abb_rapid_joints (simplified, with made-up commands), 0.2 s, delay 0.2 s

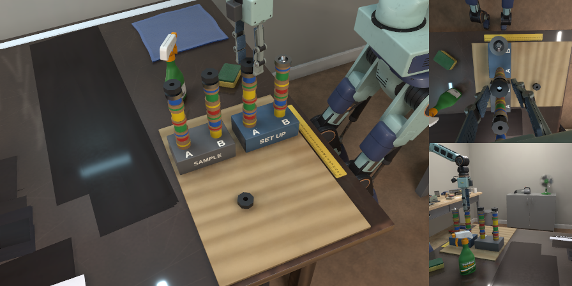R joints -29 26 -21 92 10 64 165, 526 115 286, 0 0 -100, -34 94 0, 55. Torso joints 381. Camera 767 851 834, -12 -67 -74, -96 26 -8
MoveAbsJ [-28.9,25.5,-21.3,92.0,10.1,64.2,165.2], v10, fine, tool0;
g_MoveTo 54.6;
Set_torso [380.9];

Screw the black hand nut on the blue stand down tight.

MoveAbsJ [-24.8,25.0,-15.8,91.9,7.5,64.0,139.6], v150, fine, tool0;
